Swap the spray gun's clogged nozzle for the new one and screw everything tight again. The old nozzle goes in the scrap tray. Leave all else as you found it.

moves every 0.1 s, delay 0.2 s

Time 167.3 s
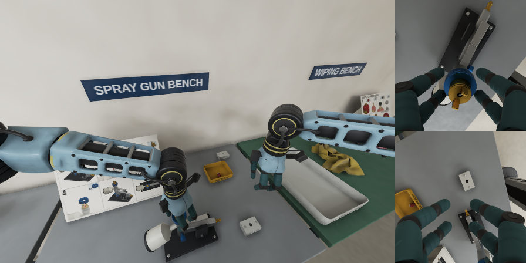C533 R550594320499600500493500400026t519479631i519521631m481521631r481479631e610533272 L485615305500600500571500430039t519528631i519472631m481472631r481528631e414534288

Lt500480491i500531485m500531485r500469485
Lt500469483i500545470m500545470r500456471
L499499499500501500500t499468482i500546467m500546467r500454468
L499499498500506500500t499470483
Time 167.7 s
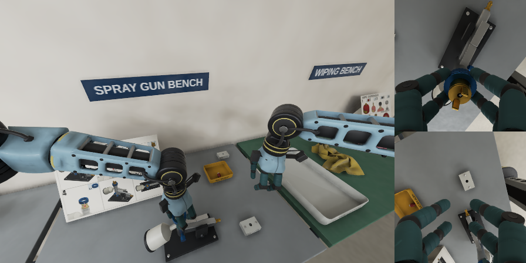C533 R550594320499600500493500400026t519479631i519521631m481521631r481479631e610533272 L485615305500600500571500430024t519520630i519479631m481479631r481521630e414534287

L499499498500514500500t498473485i500544468
L499500498501527500500
L499500498501539499500
L499500498500550499500t497476487i500542471m500543471r500457471
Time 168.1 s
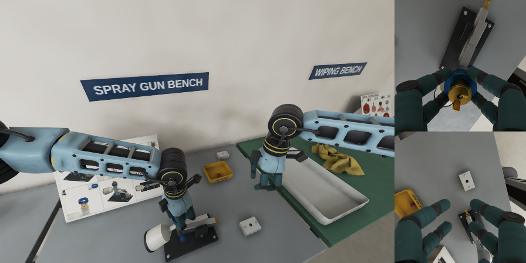C533 R550594320499600500493500400026t519479631i519521631m481521631r481479631e610533271 L485615305500600500565500424019t521516628i519481630m481480630r481521630e414535287

L499500498500556500500i500543470m500544470r500456470e497506501
L499500498500556500500t498475486i500544468m500545468r500455468
L498500498500552500500
L498500498500543499500
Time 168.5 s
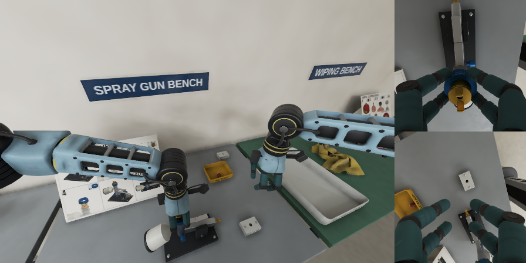C533 R550594320499600500493500400026t519479631i519521631m481521631r481479631e610533272 L485615305499600500515500401019t521516628i519481630m481480630r481521630e414537288

L498500499500535499500t497477488i500541473m500542472r500458472
L498500499500526499500t497475486i500544469m500545468r500454468
L498500499500519499500r500454468
L498500499500512500500
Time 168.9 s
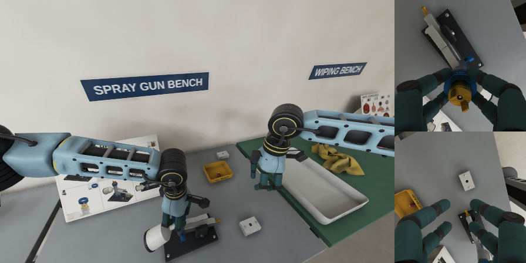C533 R550594320499600500493500400026t519479631i519521631m481521631r481479631e610533272 L485615305499600500470500404016t521515628i519482630m481480630r481521630e413539289

L498500499500508500500
L499500499500500500500
hold
hold
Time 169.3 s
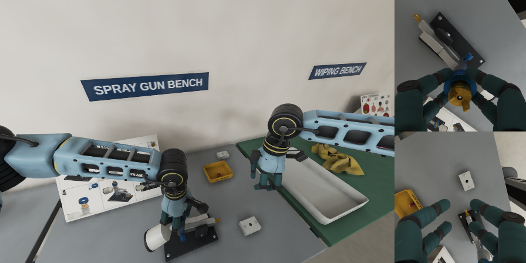C533 R550594320499600500493500400026t519479631i519521631m481521631r481479631e609533272 L485615305499600501454500411015t521514628i519482630m481480630r481521630e413540289

Lt497477487i500541470m500545469r500455469
hold
Lt497478488i500540472m500544471r500455471
L497500499500503499500i500539473m500543471r500456471
L497500500499505498500t498479488m500543472r500457472
L496500500499508498500t498479489i500538474m500542473r500457473
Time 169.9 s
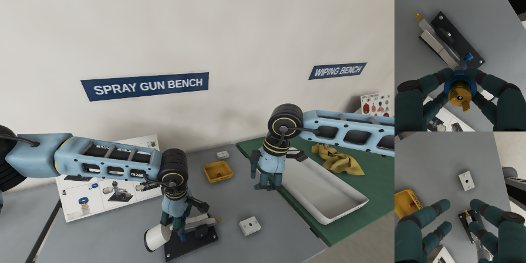C533 R550594320499600500493500400026t519479631i519521631m481521631r481479631e610533272 L485615305499600501457500410015t521514628i519483630m481480630r481521631e413540289

L496500500499509498500
L497500500500509499500
L497500499500507499500t496480489i500538475m500540474r500458474
L497500499500505499500t496481490i500537476m500539475r500459475
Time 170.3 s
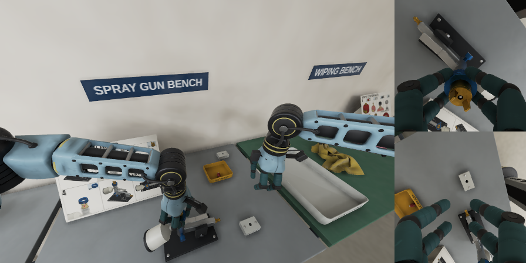C533 R550594320499600500493500400026t519479631i519521631m481521631r481479631e609533272 L484615305500600500451500413014t522513628i519483630m481481630r481522631e412540289

L497500499500505499500i500536477m500538476
L498500499500500500500t496482490
Lr500459476
hold
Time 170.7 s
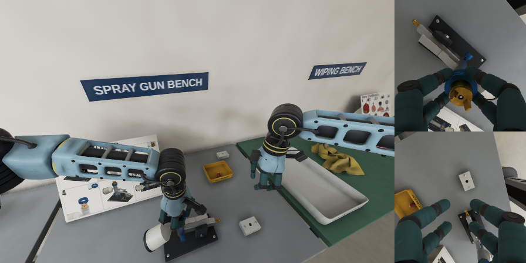C533 R550594320499600500493500400026t519479631i519521631m481521631r481479631e609533272 L484615305501600500447501415014t522513628i519483630m481481630r481522630e411541289

hold
hold
L497500499500504499500
L497500498499506500500
L497500498499509500500t496482491i500535478m500537477r500460476
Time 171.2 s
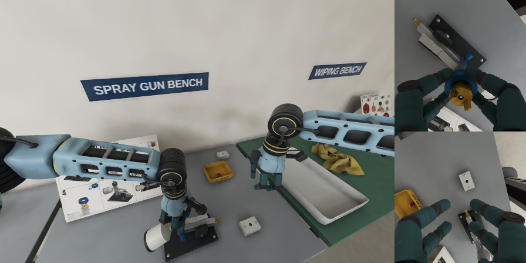C533 R550594320499600500493500400026t519479631i519521631m481521631r481479631e609533272 L485615305500600500449500414014t522513628i519483630m481481630r481522631e412540289

L497500498499509500500
L498500499500499500500
hold
hold
